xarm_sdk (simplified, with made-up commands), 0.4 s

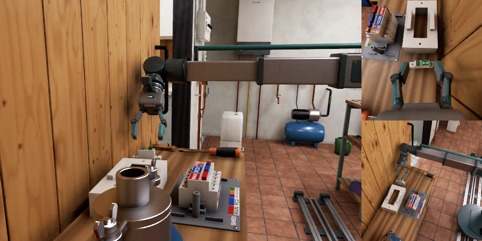R 874 169 101, -9 66 -74, 99 14 0, 61. Camera 629 918 309, 19 -96 -21, -98 -20 2
arm.set_servo_cartesian([874.3, 169.5, 100.8, -180.0, -42.0, 97.9])
arm.set_gripper_position(536)

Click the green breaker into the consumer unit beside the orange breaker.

arm.set_servo_cartesian([872.8, 176.6, 66.2, -180.0, -41.9, 98.4])
